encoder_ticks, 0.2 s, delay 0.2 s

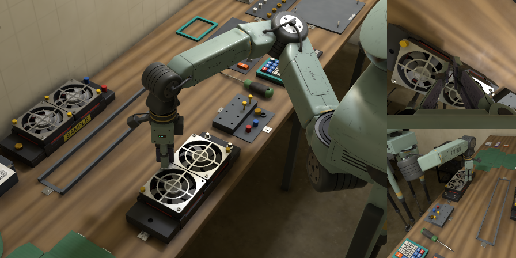R joints 44 108 -79 119 -69 90 41, 611 132 79, 0 1 -100, 57 -82 0, 7. Torso joints 574. Base. Camera 20 813 1025, 43 -59 -68, -80 -60 1
2550,3281,1144,3400,1263,3068,2520,7,574,0,0,2048

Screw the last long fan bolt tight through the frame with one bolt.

2563,3288,1142,3402,1271,3066,3154,0,574,0,0,2048
